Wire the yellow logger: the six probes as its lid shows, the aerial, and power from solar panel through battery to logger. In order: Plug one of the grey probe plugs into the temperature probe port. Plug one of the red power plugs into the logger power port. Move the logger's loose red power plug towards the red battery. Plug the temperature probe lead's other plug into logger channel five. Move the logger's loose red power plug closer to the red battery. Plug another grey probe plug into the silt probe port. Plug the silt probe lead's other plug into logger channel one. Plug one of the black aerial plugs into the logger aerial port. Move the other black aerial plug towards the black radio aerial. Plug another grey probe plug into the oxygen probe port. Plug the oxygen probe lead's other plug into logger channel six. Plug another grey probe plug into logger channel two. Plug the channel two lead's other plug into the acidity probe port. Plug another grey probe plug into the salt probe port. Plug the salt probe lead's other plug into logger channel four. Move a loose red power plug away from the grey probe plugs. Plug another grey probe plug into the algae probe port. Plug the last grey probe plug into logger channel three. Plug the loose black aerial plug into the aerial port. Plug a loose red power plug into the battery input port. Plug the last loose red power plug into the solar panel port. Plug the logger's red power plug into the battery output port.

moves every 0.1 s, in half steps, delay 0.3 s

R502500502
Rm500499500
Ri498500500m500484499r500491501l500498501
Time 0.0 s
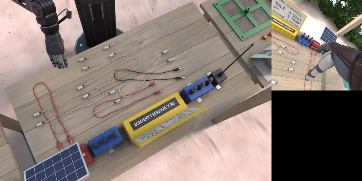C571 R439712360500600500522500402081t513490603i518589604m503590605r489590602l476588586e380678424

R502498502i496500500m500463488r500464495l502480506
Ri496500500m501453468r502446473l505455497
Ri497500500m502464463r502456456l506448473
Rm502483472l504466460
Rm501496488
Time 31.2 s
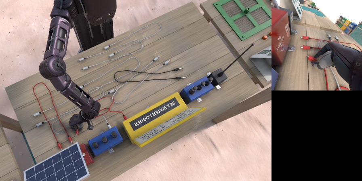C571 R440804298500593463400500502005t514527605i513551606m505538553r491536547l482535543e426724351

R488456525500498482500i500504500m500500504r500499503l500498504
R485442536500492476500t499499500m500500505r500498506l500499503
R495442547502476476500m500500505r500499503l500500502
R509454553502456482500m500500505r500500503l500500501
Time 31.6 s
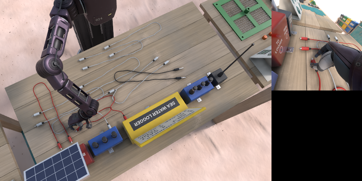C571 R439801299503593462400504501014t513520605i513558605m505537555r491536549l482534544e423722352

R530470557501434492500m500499503r500500502l501500501
R542480558500420498500m500500502l500500501e431500531
R550484557500412500500l500500501e433522531
R552486557500410502500l500500501e435534531
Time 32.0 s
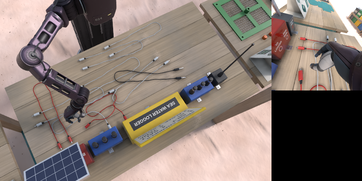C571 R440791308524591466403518482015t513520605i513559605m505537561r491535553l482533547e406713357

R552488557498410502500r500499501l501500501e443540530
R554488557496410502500l501500501e451540529
R554492555494412503500l501500501e458534526
R554494555490412503500l500500501e466532523
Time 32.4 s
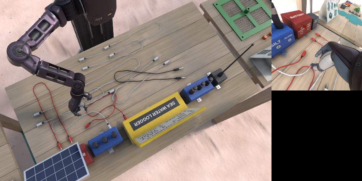C571 R449788320538591485430517431015t512520605i513559605m505536562r491535554l482533548e393716362

R554498555486410503500e474520519
R552500555486412501500e483510514
R554500555486414499500e491508507
R552504555488418497500e494510505
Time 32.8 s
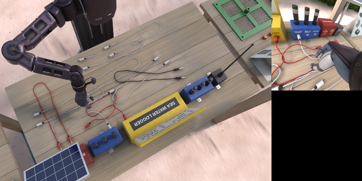C571 R460786331539592504481512403015t512520605i513559605m505536562r492534555l482533549e385722367

R547514548489434495500
R540524536494452497500
R528526523498474498500
R518522514
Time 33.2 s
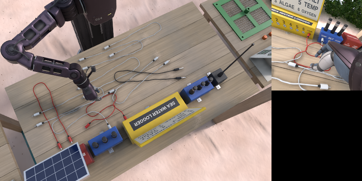C571 R470787342533593515537502407015t512520605i513559605m505536562r491534555l482533550e383724369

R509514505500498498500
hold
hold
hold
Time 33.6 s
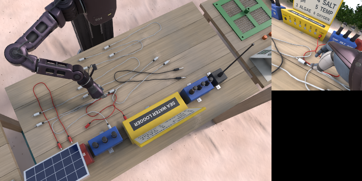C571 R474791346532593519552500414015t512520605i513559605m505536562r491534555l482533550e386726367

R509508507500502500500t500505499i500496499
R517518512500504500500t501512497i501489497m500500498r500500498l500500499
R528532521500506500500t500506499i500495499m500500499r500501500l501500500
R532540523502506500500t501511497i501490497m500500498r500500498l501500499
R530542521t499494502i499505502m500500501r500500501l500500501
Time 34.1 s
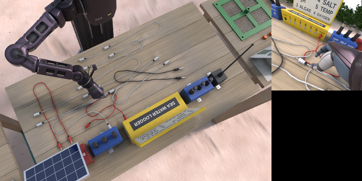C571 R475792346533593519551499414014t512521605i513558605m505536562r491534555l482533550e386727366

R521538514500502500500l500500501
R511530509
R507522505t500504500i500496500
hold
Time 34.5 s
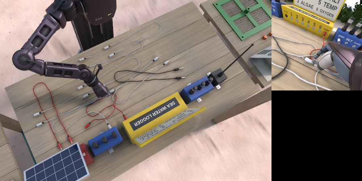C571 R480799350533592519549500413000t513531603i513549603m505536561r492534554l482533549e392732362

R502504502t501507500
Ri501495500
Rt501509497i502491497r500500499l500500499
Rt502518493i503482493m500500498r500500498l500500498
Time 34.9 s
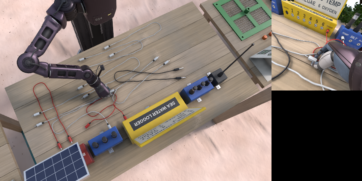C571 R482804351533592518548500412005t512527605i513552605m505536562r492534555l482533550e395735361

Rt503526488i505474488m500500497
R502498502t502525489i504476489r500500497l501500498
R500492502m500500497l501501498
R500478502t502521491i504479491m500500497r500500498
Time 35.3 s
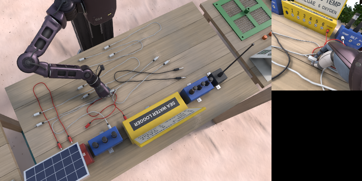C571 R482804351533592518548500412002t513529605i513550605m505536562r492534555l482533549e395735361

R502462500t502514495i502486495r500500498l500500498
R502444502500502500500t501512496i501488496m500500497r500500498l500500498
R504434500502504500500r500500498
R512436497504516502500m500500498r500500498l500500498
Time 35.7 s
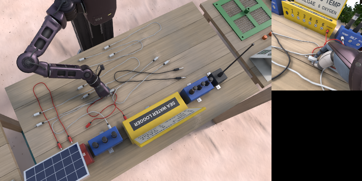C571 R482802351533593518548500412001t512530604i514550605m506537558r492534552l482534547e394734361

R523446492508532503500t502512496m500500498r500501498
R539466486513552507500
R548484479519568506500t502513496i502486495m500501498r500501499l500501499
R554496477522578504500t502516495i503484494r500501499e606490457
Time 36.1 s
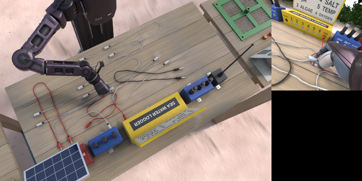C571 R482791350534592518544501410002t512530604i513551606m506537555r492534550l482534545e393729362

R556500476522584500500t502518493i503482493
R556500476522584498500t503520492i504480492
R554502477521584494500t503522491i504477490r499501499
R554502477521584490500t504524490i505475489
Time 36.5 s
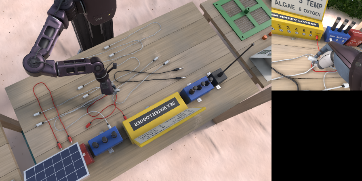C571 R491787346538592514504514401002t512530604i513551606m506537553r492535548l482534543e408727355

R554504477519584488500
R552504477515580486500t504524489e626378516
R548508477513570487500e610402519
R535508470505552489500
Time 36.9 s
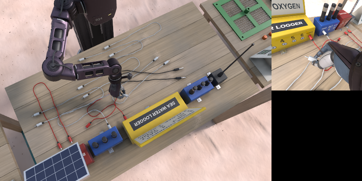C571 R501787341546589504452529417001t512530604i514550606m506538553r491536547l482535543e428727351

R528524475505532493500
R519528474502514496500
R516528476t503517494i503482493
R513522485t503511497i502488496
